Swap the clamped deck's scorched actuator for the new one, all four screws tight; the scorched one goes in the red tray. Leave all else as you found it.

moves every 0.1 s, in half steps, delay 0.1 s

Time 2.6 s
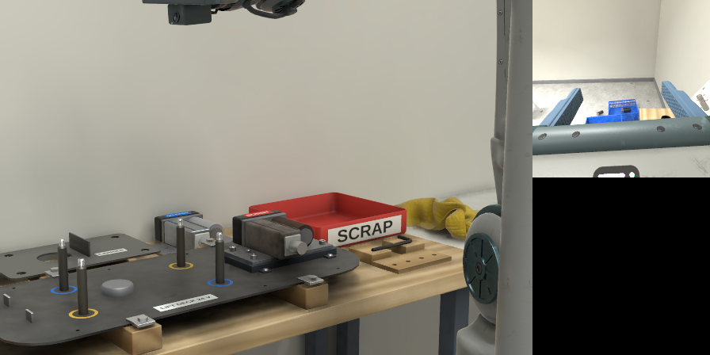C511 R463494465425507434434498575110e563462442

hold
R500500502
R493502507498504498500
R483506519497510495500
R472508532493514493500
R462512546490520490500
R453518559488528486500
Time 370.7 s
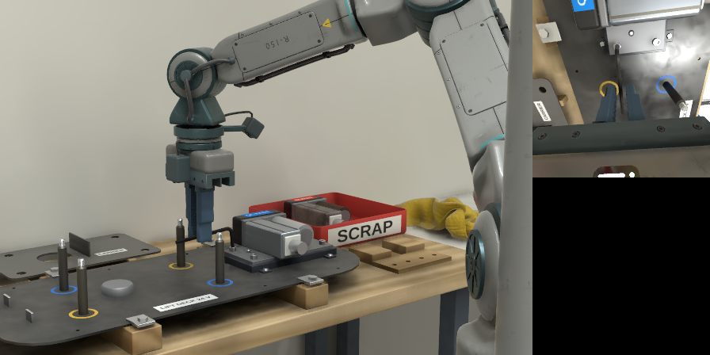C511 R480579549499600500559500419013e559497519

R522500516503500496500
R534500524505500495500
R544498530505500493500
R540498529505500493500
R529498521505500495500
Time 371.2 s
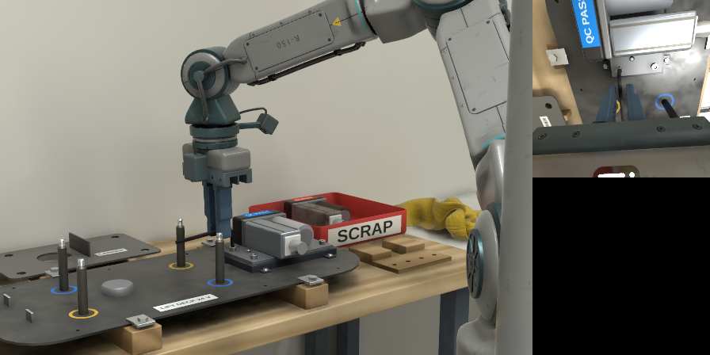C511 R488579555504600503559500419013e562496519

R514500511
hold
hold
hold
R500500500500500500487
hold
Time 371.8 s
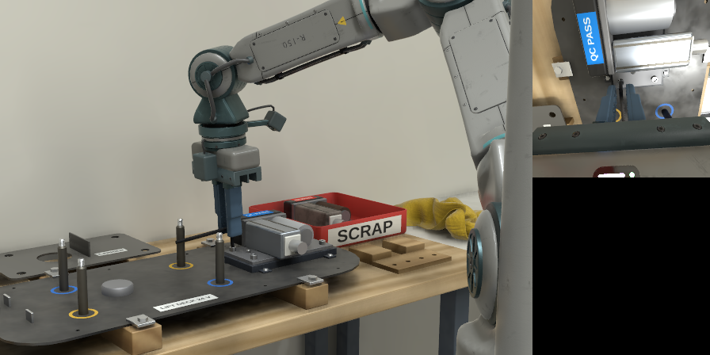C511 R490578557505600505559501419013e563495518

hold
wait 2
R500494500
R500488500
R500482500
R500484500500498500500
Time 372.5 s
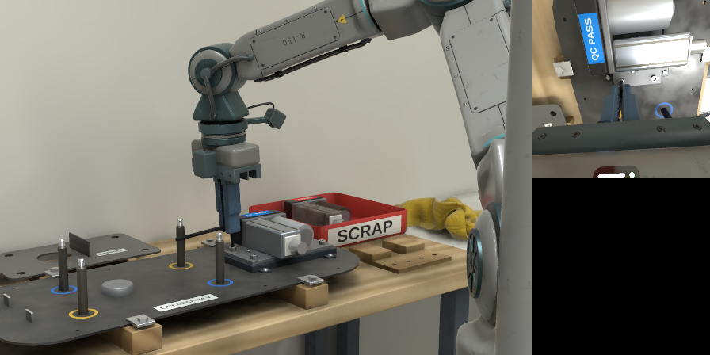C511 R490577557505600505559501419004e563495518

R500490500498488500500e507506505
R500496500498476500500
R502502500498456502500
R500504500497438504500
R502504500495424503500
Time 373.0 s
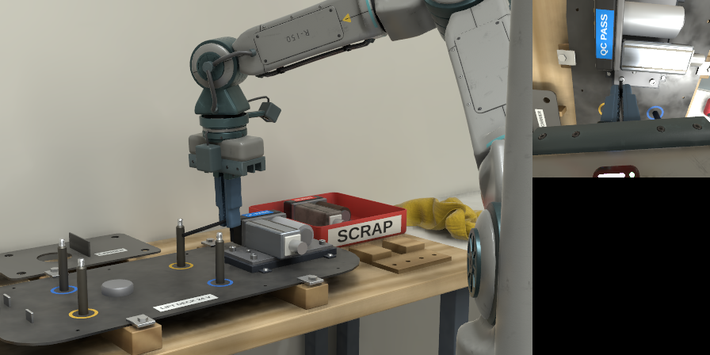C511 R490575557504600504577500436004e565496519

R502504500493418503500
R504504501495420503500e524532524
R504504501496430501500
R502504500496446499500
R500502500498464500500
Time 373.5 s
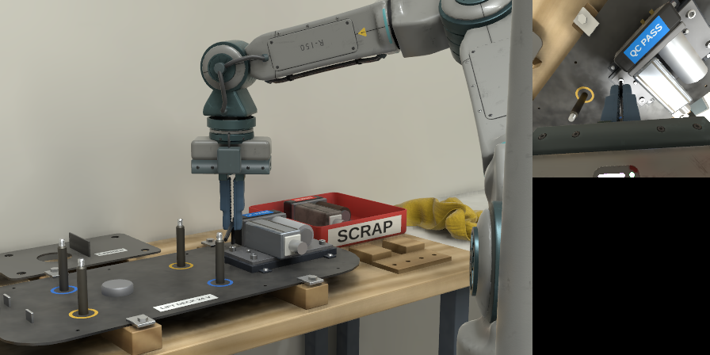C511 R491576557500600501600500499004e571503524

R500500498500482500500
hold
hold
hold
R500502500
R500502500498500500500
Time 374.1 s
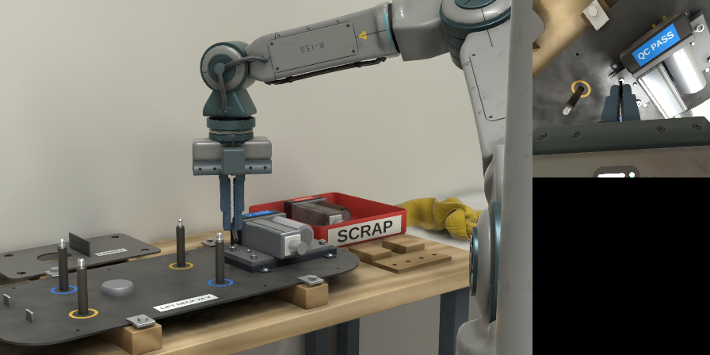C511 R491577557500600500599500510004e572504525

R500504500
hold
R500504500
R500504500
R500506500
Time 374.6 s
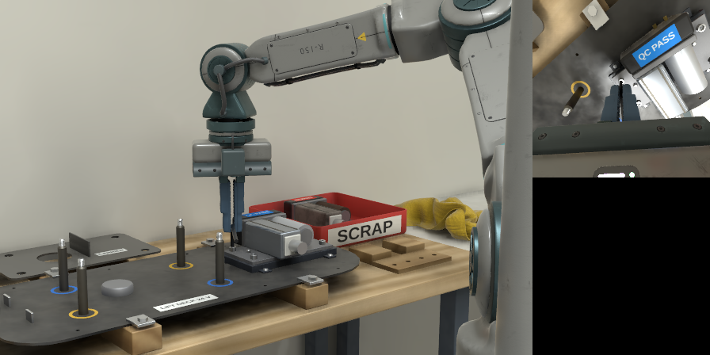C511 R491577557500600500599500510004e571505525

R500506500
R500506500
hold
hold
R500502500500500500510
